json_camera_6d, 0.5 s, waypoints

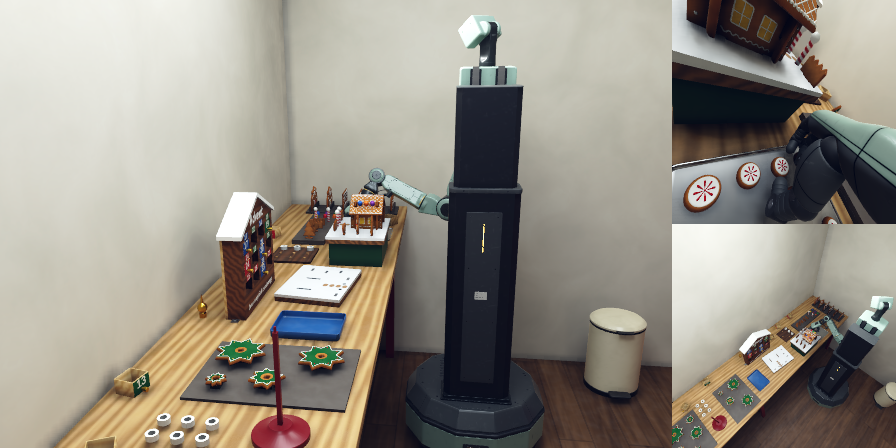R 96 42 2536, 3 96 28, -83 18 -53, 26, tips 22 25 129, 22 88 130, 8 53 89, -13 48 80. Base. Camera 1611, -2 -96 -28
{"arm": {"position": [0.096, 0.042, 2.536], "rotation": [0.563, 0.216, -0.798, -0.826, 0.178, -0.535], "gripper": 0.026, "thumb": [0.022, 0.025, 0.129], "index": [0.022, 0.088, 0.130], "middle": [0.008, 0.053, 0.089], "ring": [-0.013, 0.048, 0.080]}, "base": [0.000, 0.000, 0.000]}

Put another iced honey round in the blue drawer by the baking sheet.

{"arm": {"position": [0.097, 0.060, 2.542], "rotation": [0.562, 0.217, -0.798, -0.826, 0.177, -0.534], "gripper": 0.026, "thumb": [0.022, 0.026, 0.129], "index": [0.022, 0.087, 0.130], "middle": [0.008, 0.053, 0.090], "ring": [-0.013, 0.048, 0.080]}, "base": [0.000, 0.000, 0.000]}
